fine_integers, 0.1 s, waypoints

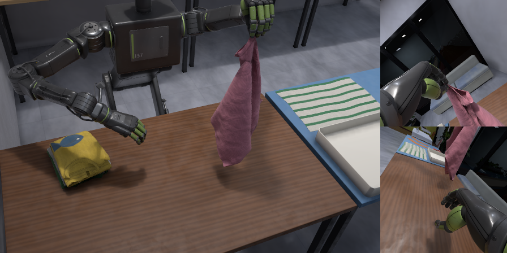R 458 -170 162, -11 27 -96, 49 85 18, 44, tips 15 17 125, 21 76 126, 4 76 125, -13 77 121, -27 79 109. L 589 163 590, 49 -6 -87, -86 11 -49, 0, tips 15 -43 122, 21 -56 125, 4 -55 124, -12 -52 121, -28 -54 110. Base. Camera 1448 -394 1138, -67 30 -68, 36 93 6
45807,-16954,16204,-7246,-28517,-3510,4442,1502,1685,12458,2102,7630,12562,372,7624,12543,-1255,7699,12142,-2723,7933,10931,58914,16284,58955,-18118,20623,-5383,0,1520,-4262,12226,2101,-5649,12466,414,-5536,12410,-1223,-5219,12125,-2781,-5427,10961,0,0,0

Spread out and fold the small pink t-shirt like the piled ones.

45822,-16732,16417,-8285,-28005,-3828,4464,1498,1551,12457,2105,7614,12561,367,7701,12547,-1258,7681,12139,-2738,7994,10936,59093,16241,59069,-18274,20455,-5447,0,1621,-4696,12013,2035,-5248,12395,421,-5431,12365,-1224,-5297,12126,-2773,-5423,10962,-3,6,5
